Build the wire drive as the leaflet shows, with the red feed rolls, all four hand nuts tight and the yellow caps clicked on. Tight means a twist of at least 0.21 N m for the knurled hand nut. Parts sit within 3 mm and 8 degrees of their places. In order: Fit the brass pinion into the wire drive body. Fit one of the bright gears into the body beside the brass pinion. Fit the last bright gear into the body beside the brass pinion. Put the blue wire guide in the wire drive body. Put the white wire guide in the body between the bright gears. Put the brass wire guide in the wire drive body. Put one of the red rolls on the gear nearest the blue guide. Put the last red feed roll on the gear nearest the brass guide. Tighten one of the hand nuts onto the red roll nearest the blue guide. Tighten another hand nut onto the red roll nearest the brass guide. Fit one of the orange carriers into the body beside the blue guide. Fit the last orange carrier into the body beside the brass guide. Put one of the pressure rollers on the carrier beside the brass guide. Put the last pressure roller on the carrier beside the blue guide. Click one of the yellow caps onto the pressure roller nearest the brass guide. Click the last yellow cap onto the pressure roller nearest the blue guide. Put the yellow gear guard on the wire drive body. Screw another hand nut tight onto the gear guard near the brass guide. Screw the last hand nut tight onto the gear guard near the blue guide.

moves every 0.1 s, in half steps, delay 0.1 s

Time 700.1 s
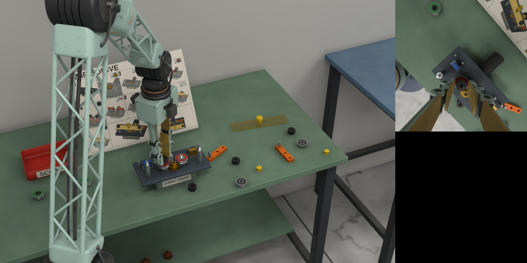C537 R463789603500600500543500590036e438619525

R500500500500416500500
R500500500500418500500
R500500500500418500500
R500500500500418500500
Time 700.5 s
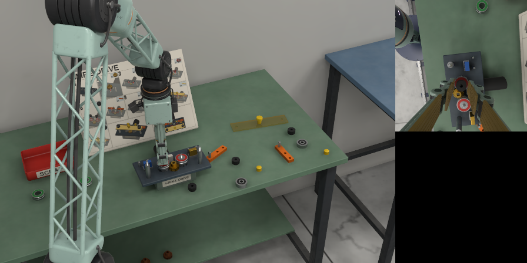C537 R463789603500600500481500598036e438619525

R500500500500418500500
R500500500500422500500
R500500500500452500500
R500500500500484500500
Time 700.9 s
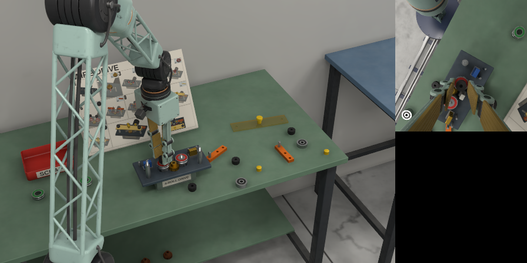C537 R463789603500600500428500569036e438619525

hold
R500500500500500500464
hold
hold
